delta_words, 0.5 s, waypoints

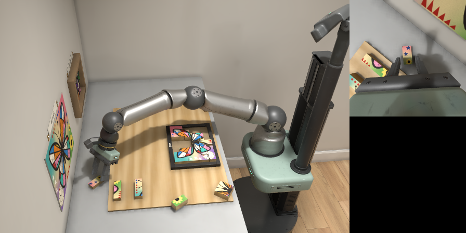R -284 1030 909, -29 90 -33, -76 0 65, 40. Base. Camera 1066, 0 63 78, 100 -1 0

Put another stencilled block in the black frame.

R down 11 near 1 B500500500
